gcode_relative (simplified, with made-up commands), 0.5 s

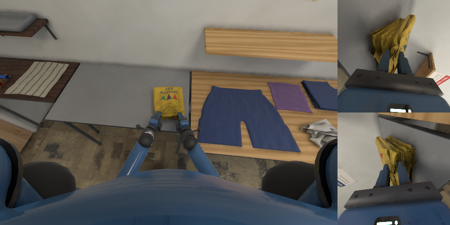R 498 -71 81, 92 18 -36, -35 -7 -93, 25. L 504 61 82, 89 -27 -36, 34 -10 93, 25. Base. Head 0 60. Camera 97 0 821, 50 0 -87, 0 -100 0

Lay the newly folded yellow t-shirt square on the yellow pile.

T1 G91 G1 X-27.1 Y1.7 Z3.3 A-0.5 B2.8 C0.0 S24.9
T2 G91 G1 X-26.3 Y1.7 Z3.9 A1.2 B2.7 C0.1 S24.7
